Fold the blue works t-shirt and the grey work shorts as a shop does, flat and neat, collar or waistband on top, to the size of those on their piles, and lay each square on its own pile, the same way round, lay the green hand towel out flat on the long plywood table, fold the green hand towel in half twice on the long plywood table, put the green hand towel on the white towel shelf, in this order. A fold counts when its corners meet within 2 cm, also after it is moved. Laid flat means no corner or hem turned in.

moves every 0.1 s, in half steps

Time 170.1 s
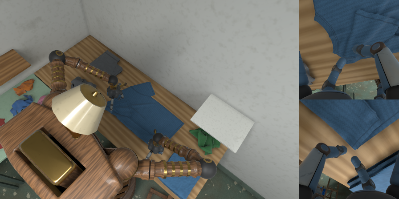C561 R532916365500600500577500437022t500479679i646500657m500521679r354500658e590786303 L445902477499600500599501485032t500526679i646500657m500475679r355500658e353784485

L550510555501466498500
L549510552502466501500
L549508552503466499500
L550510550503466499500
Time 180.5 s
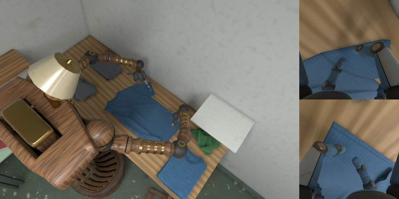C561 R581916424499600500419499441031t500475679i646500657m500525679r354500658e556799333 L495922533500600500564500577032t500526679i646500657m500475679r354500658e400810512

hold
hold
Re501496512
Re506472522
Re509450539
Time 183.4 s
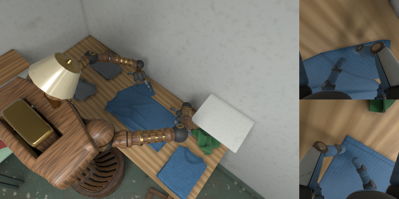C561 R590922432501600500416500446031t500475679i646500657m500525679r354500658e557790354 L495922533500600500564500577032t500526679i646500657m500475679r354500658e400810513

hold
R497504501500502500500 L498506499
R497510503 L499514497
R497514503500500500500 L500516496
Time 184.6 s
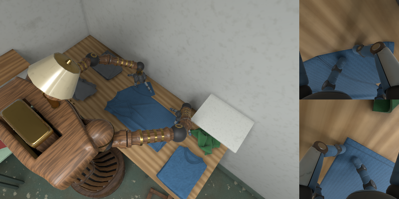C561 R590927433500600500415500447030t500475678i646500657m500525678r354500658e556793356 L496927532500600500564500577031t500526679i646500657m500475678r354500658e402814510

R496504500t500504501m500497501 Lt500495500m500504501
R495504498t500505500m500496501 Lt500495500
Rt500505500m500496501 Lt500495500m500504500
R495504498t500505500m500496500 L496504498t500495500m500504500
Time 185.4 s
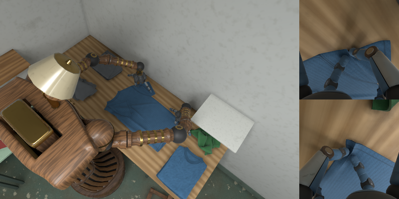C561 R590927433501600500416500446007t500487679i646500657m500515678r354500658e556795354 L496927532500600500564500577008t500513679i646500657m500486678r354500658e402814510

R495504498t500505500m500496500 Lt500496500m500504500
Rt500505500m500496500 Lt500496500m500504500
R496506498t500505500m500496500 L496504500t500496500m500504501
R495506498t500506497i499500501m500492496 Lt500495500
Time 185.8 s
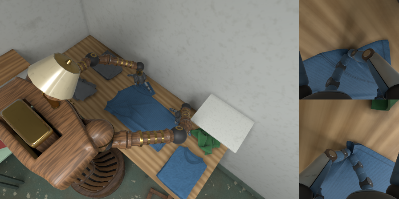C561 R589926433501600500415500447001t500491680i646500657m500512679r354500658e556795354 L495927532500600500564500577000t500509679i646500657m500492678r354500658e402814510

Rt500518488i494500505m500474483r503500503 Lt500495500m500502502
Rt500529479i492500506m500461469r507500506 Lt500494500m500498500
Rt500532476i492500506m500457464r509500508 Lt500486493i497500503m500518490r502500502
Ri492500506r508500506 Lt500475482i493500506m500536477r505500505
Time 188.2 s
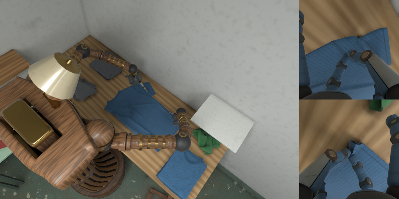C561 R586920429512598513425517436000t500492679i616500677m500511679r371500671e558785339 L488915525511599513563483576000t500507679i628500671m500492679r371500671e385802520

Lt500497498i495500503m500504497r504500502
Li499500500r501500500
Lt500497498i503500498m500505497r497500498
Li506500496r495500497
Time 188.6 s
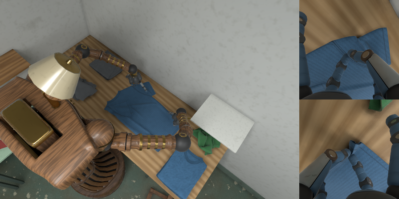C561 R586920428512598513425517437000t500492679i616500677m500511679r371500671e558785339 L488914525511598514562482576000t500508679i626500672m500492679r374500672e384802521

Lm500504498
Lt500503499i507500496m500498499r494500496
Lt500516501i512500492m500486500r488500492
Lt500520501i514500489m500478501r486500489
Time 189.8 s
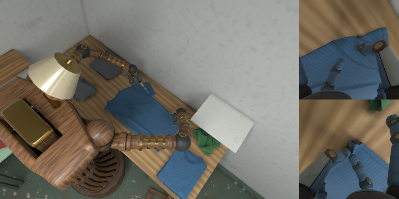C561 R586920428511598513425517437000t500492679i616500677m500511679r371500671e558785339 L488914525511598514562482576040t500529679i646500657m500470679r354500657e384802521

L504500502497500501500
L507500503497500503500
L511502505494500504500
L516506507493500506500
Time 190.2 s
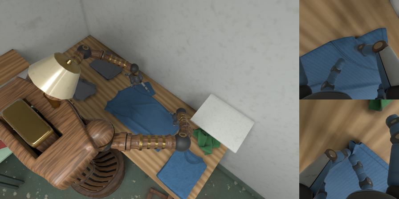C561 R586920428512598513425517437000t500492679i616500677m500511679r371500671e558785339 L490915526509599511563486577039t500529679i646500657m500471679r354500657e388803519

L520510509492500508500
L521510507490500509500
L518510508490500509500
L516512509493500506500
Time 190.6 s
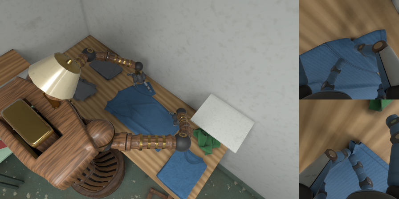C561 R586920428512598513425517437000t500492679i616500677m500511679r371500671e558785339 L495918528502600503564496577039t500529679i646500657m500471679r354500657e397807515

L513514506494500504500
L511518505
L508520506500500500500
L505522502
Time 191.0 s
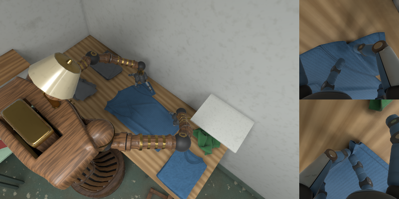C561 R586920428512598513425517437000t500492679i616500677m500511679r371500671e558785339 L498922529500600499564500577039t500529679i646500657m500471679r354500657e403810511

L501522503
L497518501
L496514498
L496510498
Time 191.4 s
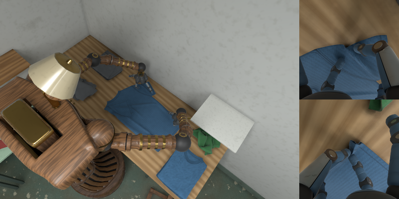C561 R586920428512598513425517437000t500492679i616500677m500511679r371500671e558785339 L499927529500600500564500577039t500529679i646500657m501471679r354500657e405813509

hold
L496504498m499500500
hold
Lm499499501
Lt500500501
Lt500498501m499501501
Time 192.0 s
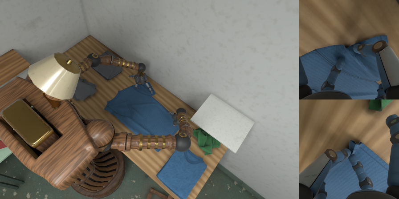C561 R586920428512598513425517437000t500492679i616500677m500511679r371500671e558785339 L499927529500600500564500577037t500529679i646500657m500472678r354500657e405813509

Lt500495500m499504500
Lt500495500
Lt500495500m500504500
Lt500496500m500504500
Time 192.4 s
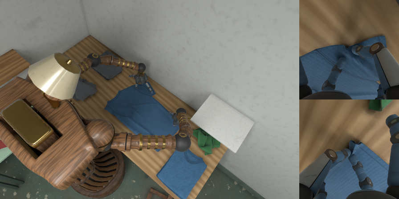C561 R586920428511598513425517437000t500492679i616500677m500511679r371500671e558785339 L499927529500600500564500577027t500522679i646500657m500476678r354500657e405813509

Lt500496500
Lt500496500m500504500
Lt500496501
Lt500496501m500503501
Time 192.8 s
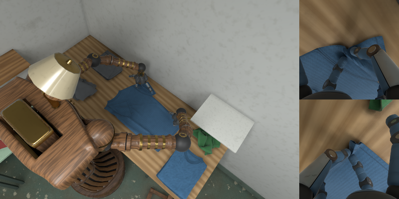C561 R586920428511598513425517437000t500492679i616500677m500511679r371500671e558785339 L499927529500600500564500577017t500517678i646500657m500480678r354500657e405813509

Lt500496501m500503501
Lt500495500m500504500
Lt500495500m500505500
Lt500495500m500505500
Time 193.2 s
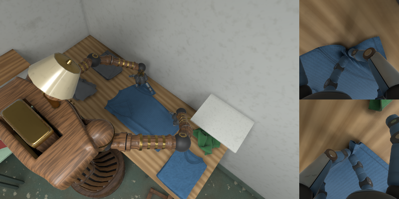C561 R586920428512598513425517437000t500492679i616500677m500511679r371500671e558785339 L499927529500600500564500577006t500510679i646500657m500484679r354500657e405813509

Lt500495500m500504500
Lt500495500m500501500
Lt500494496i500500501m500509495r501500501
Lt500482488i498500503m500527484r506500505
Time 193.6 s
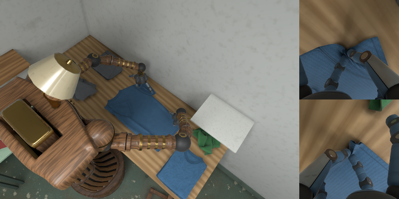C561 R586920428512598513425517437000t500492679i616500677m500511679r371500671e558785339 L499927529500600500564500577002t500507680i646500657m500485679r354500657e405813509

Lt500472479i493500506m500540470r507500506
Lt500469477i493500506m500544465r508500506
Li492500506m500543465r508500506
Li492500506r508500506
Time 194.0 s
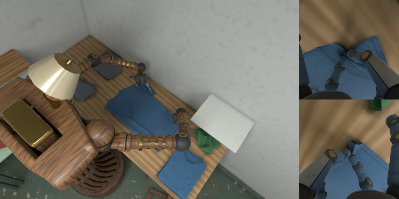C561 R586920428512598513425517437000t500492679i616500677m500511679r371500671e558785339 L499927529500600500564500577000t500506679i639500664m500486679r363500665e405813509

Li492500506r508500505
L495506498i492500505r508500505
Li492500505r508500505
Li492500505r508500505
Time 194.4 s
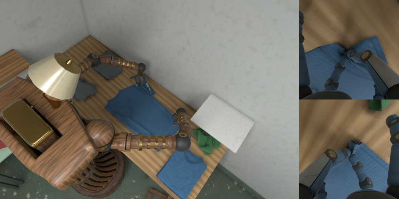C561 R586920428512598513425517437000t500492679i616500677m500511679r371500671e558785339 L499927529500600500564500577000t500506679i628500671m500486679r373500671e405813509

Li492500505r509500505
L495506498i493500504r507500504
Li496500502r505500502
Lr504500501
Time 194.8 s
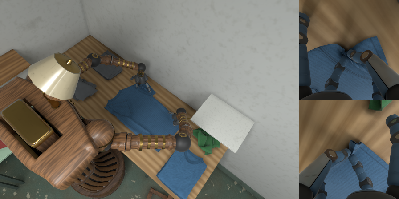C561 R586920428512598513425517437000t500492679i616500677m500511679r371500671e558785339 L499927529500600500564500577000t500506679i620500675m500486679r381500676e405813509

L493506497i498500501r503500501
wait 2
Li499500500
hold
Li499500500
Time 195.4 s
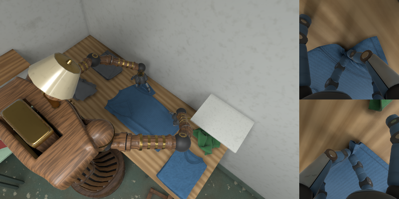C561 R586920428511598513425517437000t500492679i616500677m500511679r371500671e558785339 L499927529500600500564500577000t500506679i617500677m500487679r384500677e404813509

Li498500501
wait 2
L495502498
L493498497
L492490494503500497500
L490478493506500496500
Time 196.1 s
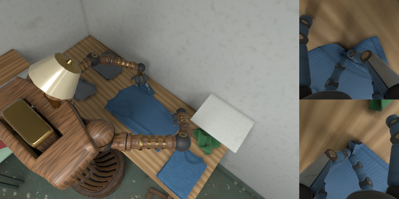C561 R586920429511598513425517437000t500492679i616500677m500511679r371500671e558785339 L498926528501600501564499577000t500506679i616500677m500486679r384500677e402812510

L487468490507500494500
L484462486508500492500
L479466482508500492500
L478470481510500491500
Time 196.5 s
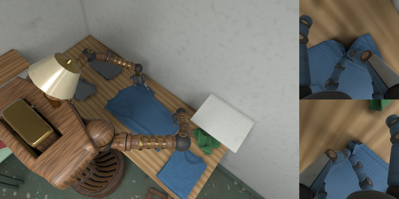C561 R586920428511598513425517437000t500492679i616500677m500511679r371500671e558785339 L495919526506600507563491577000t500506679i616500677m500486679r384500677e395806516

L479476482510500493500
L480482485507500494500
L485490489
L490492493501500498500
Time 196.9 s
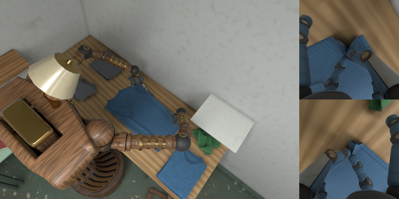C561 R586920428511598513425517437000t500492679i616500677m500511679r371500671e558785339 L492915523510599513563483576000t500506679i616500677m500487679r384500677e389802519

hold
hold
hold
hold
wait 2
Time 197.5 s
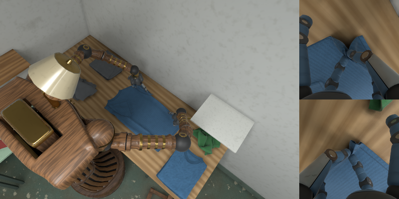C561 R586920428511598513425517437000t500492679i616500677m500511679r371500671e558785339 L492915522511599513563483576000t500506679i616500677m500487679r384500677e388802519

R496496498501498498500e499510497 L495494498501500498500
R495492496502498496500e498516484 L492490494503500497500
R492490492505496493500e499516478 L486482487504500495500
R490486489508494492500e499510473 L479472482504500495500
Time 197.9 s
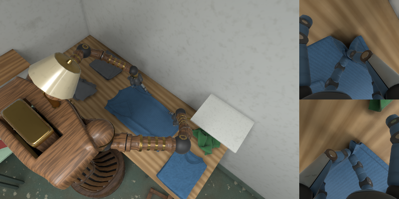C561 R585919428514598515426520435000t500492679i616500677m500511679r371500671e558786335 L490913521513598515562480576000t500506679i616500677m500487679r384500677e386800521

R486480487509492489500e497502462 L473464477507500494500
R485480485510490487500e497494462 L468462468510500493500
R482482481513490486500 L463464464510500493500
R480482480513490486500 L461466463508500492500
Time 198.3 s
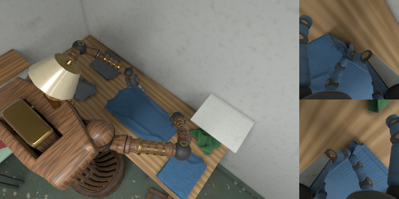C561 R583915425521595524433532433000t500492679i616500677m500511679r371500671e557785325 L484905514518596522561472574000t500506679i616500677m500487679r384500677e379795524

R479486478513492486500 L461472463508500492500
R479490478514492484500 L459480458510500493500
R480492476514492482500 L458486456510500493500
R478496475515492485500 L457492455510500493500
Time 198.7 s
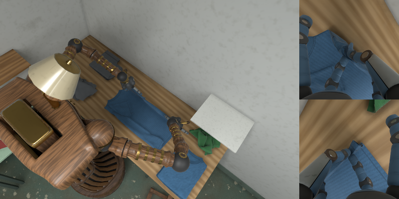C561 R579913420530589535443546432000t500492679i616500677m500511679r371500671e554790310 L476899506523593528559463572000t500506679i616500677m500487679r384500677e372793525

R478498475516492488500e464566423 L457502455508500492500
R477502477516492488500e452582416 L458512456507500494500
R479506478516492488500e443588416 L458518456507500494500
R481508479516492488500e434590421 L460522456507500494500
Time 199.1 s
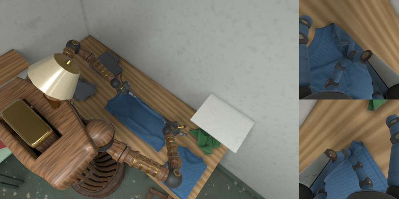C561 R575913415535581547452559436000t500492679i616500677m500511679r371500671e544805291 L468901496528590534557456569000t500506679i616500677m500487679r384500677e368798525

R481506479516492488500e428588429 L461526459506500496500
R480508480516492488500e423584436 L463530460506500496500
R482512481516492488500e420582443 L464536462506500496500
R484514482516492489500e417578450 L465538465503500497500
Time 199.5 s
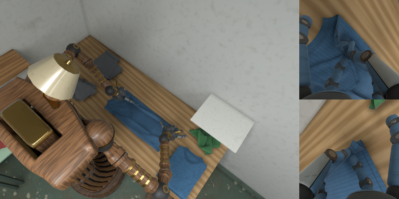C561 R572915411539571559462571441000t500492679i616500677m500511679r371500671e527823275 L460908487531587538555451567000t500506679i616500677m500487679r384500677e366806524

R484516482515492491500e414576458 L469542467503500497500
R484516482515494491500e418570468 L473544471506500496500
R486516483512496492500e435552480 L480540476506500496500
R488512488509498495500e455534489 L486530483503500497500
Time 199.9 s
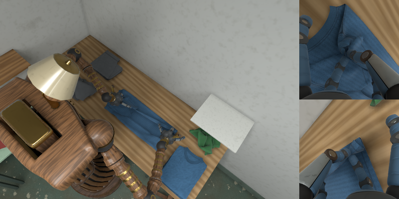C561 R569919407540562568469579447000t500492679i616500677m500511679r371500671e510838267 L455917480534585541554447565000t500506679i616500677m500487679r384500677e366816521

R490508493e471524496 L490520489
R495506496503498499500e483518499 L492514492501500498500
Re493508501
R496498498
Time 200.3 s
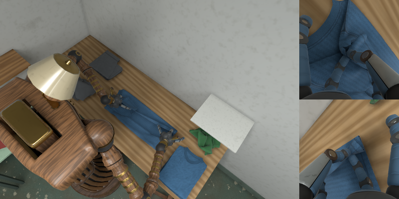C561 R568920407540560570470580448000t500492679i616500677m500511679r371500671e505841266 L454921478535584542553446565000t500506679i616500677m500487679r384500677e366819520

hold
hold
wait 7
Rt500529479i502500499m500461468r499500499 Lt500472479i502500499m500539469r498500499
Rt500513489i513500493m500478483r495500496 Lt500488489i513500493m500523483r487500493
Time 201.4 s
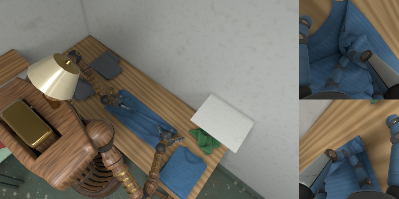C561 R568920406540560570470580448000t500492679i616500677m500511679r371500671e505841266 L454921478535584542553446565000t500506679i616500677m500487679r384500677e366819520

Rt500492498i517500491m500502496r490500493 Lt500509497i522500487m500499496r477500486
Rt500483500i521500487m500514500r481500485 Lt500517500m500488500r479500487
Rt500483501i516500489m500517502 Lt500518501i516500489m500485502r485500490
Ri512500490m500513503r490500491 Lt500512502i511500491r490500492
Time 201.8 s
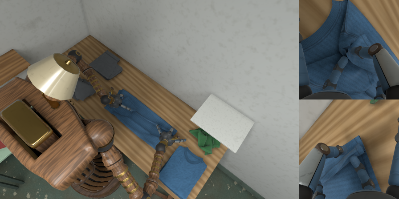C561 R568920406540560570470580448024t500477678i639500664m500521677r357500661e505841266 L454921478535584542553446565024t500522678i638500664m500479677r360500662e366819520

Rt500498501i507500494m500505502 Lt500503501m500496502
Ri504500496m500500501r498500498
Rt500501500r495500496 Lt500498500
Ri504500496 Lt500499500r497500497
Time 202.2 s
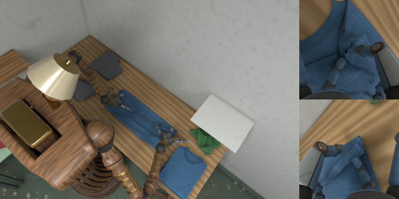C561 R568920406540560570470580448031t500475679i643500660m500525679r356500660e505841266 L454921478535584542553446565031t500525679i645500658m500475679r359500662e366819520

Ri505500496r498500498 Lr497500497
Ri503500497 Lr497500497
R498498499498500499500 Lr497500497
R497498501496502500500 Lr497500497
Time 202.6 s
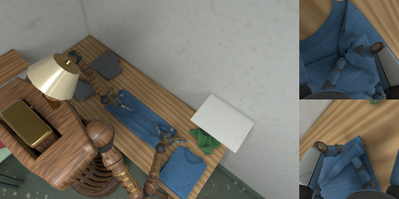C561 R568920406540560569470580448030t500475679i645500658m500525679r354500658e505841266 L454921478535584542553446565031t500525679i646500658m500475679r360500663e366819520

R497496501491502505500 L496498500497500501500r497500497
R497494501486504507500 L494494499496500505500r497500497
R497492501478506510500e554468521 L496492498493500506500
R496492500472506514500e575454533 L495490498490500507500r495500496
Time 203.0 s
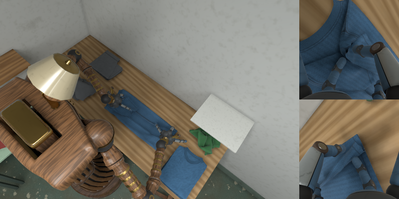C561 R568920406538569561465572441030t500475679i646500658m500525679r354500658e512837269 L453920478532586539555449566031t500525679i646500658m500475679r363500665e366817520

R497492501468508514500e583452545 L495488498490500507500r494500495
R497492503467508516500 L495486496490500507500
R499492502467508516500 L495482496489500510500r495500496
R499494502470508519500 L498480495485500513500r495500496
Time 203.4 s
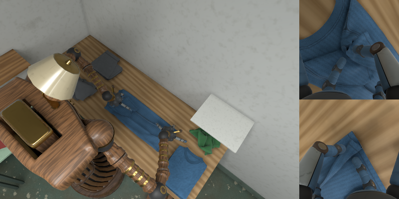C561 R567919406533586540453551428030t500475679i646500658m500525679r354500658e528827279 L453917477527591532558458570031t500525679i646500658m500475679r360500663e365812522

R499496502472506525500 L501478492483500514500r495500496
R501496503471506527500 L501474492483500514500r496500496
R504496502472508525500 L501472492482500516500
R504498502472508525500 L502472490480500515500r497500497
